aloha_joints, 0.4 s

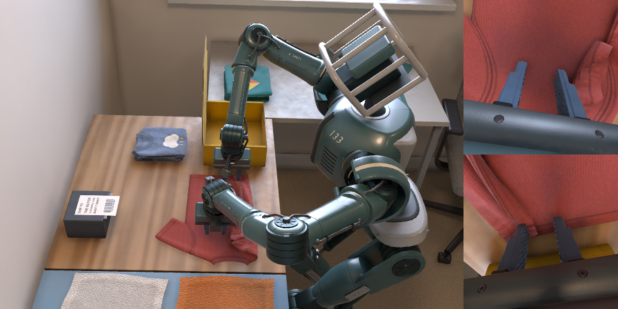R joints 117 14 -130 109 -72 65 -8, 387 -96 23, -1 -21 -98, 100 -2 -1, 32. L joints 107 42 -120 109 -76 56 -32, 434 130 26, 1 -26 -97, -100 1 -1, 36. Torso joints 258. Base. Camera 432 1168 1220, -3 -75 -66, -100 1 3
[1.863, 0.734, -2.088, 1.897, -1.318, 0.971, -0.562, 0.33, 2.048, 0.240, -2.260, 1.907, -1.265, 1.140, -0.146, 0.29, 0.258, 0.000, 0.000, 0.000]

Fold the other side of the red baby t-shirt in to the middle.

[1.846, 0.704, -2.075, 1.818, -1.284, 0.985, -0.616, 0.33, 2.033, 0.237, -2.258, 1.859, -1.259, 1.152, -0.184, 0.29, 0.257, 0.000, 0.000, 0.000]
